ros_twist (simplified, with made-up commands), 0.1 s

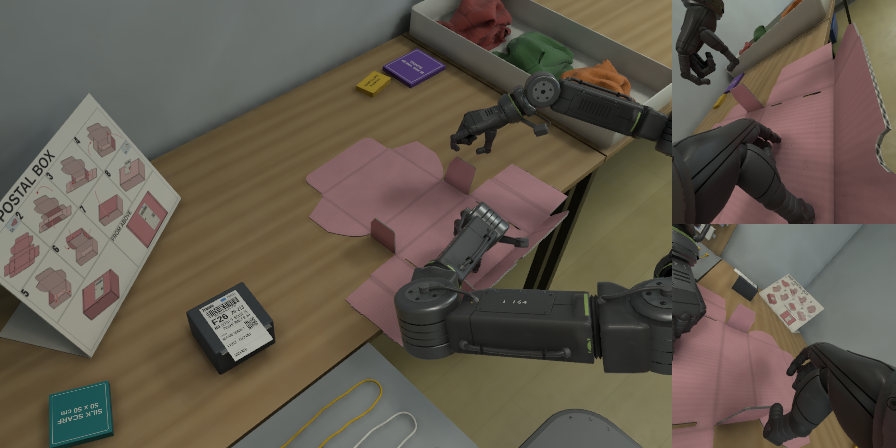R 626 -95 110, 14 23 -96, 51 82 27, 25, tips 13 13 91, 13 66 91, 5 37 62, -8 34 56, -17 33 50. L 476 27 11, -3 -1 -100, -71 71 2, 58, tips 13 7 103, 13 -89 104, 5 -36 62, -8 -33 56, -18 -33 50. Base. Camera -7 832 1076, 50 -44 -74, -65 -76 1

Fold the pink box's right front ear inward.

right_twist: {linear: {x: -0.112, y: -0.033, z: 0.004}, angular: {x: 0.03, y: -0.02, z: 0.04}}
right_gripper: {position: 0.025}
right_thumb: {thumb_x: 0.000, thumb_y: 0.000, thumb_z: 0.000}
right_index: {index_x: 0.000, index_y: 0.000, index_z: 0.000}
right_middle: {middle_x: 0.000, middle_y: 0.000, middle_z: 0.000}
right_ring: {ring_x: 0.000, ring_y: 0.000, ring_z: 0.000}
right_little: {little_x: 0.000, little_y: 0.000, little_z: 0.000}
left_twist: {linear: {x: 0.012, y: 0.019, z: 0.053}, angular: {x: -0.01, y: -0.06, z: -0.04}}
left_gripper: {position: 0.056}
left_thumb: {thumb_x: 0.000, thumb_y: 0.000, thumb_z: 0.000}
left_index: {index_x: 0.000, index_y: 0.000, index_z: 0.000}
left_middle: {middle_x: 0.000, middle_y: 0.000, middle_z: 0.000}
left_ring: {ring_x: 0.000, ring_y: 0.000, ring_z: 0.000}
left_little: {little_x: 0.000, little_y: 0.000, little_z: 0.000}
cmd_vel: {linear: {x: 0.000, y: 0.000}, angular: {z: 0.00}}
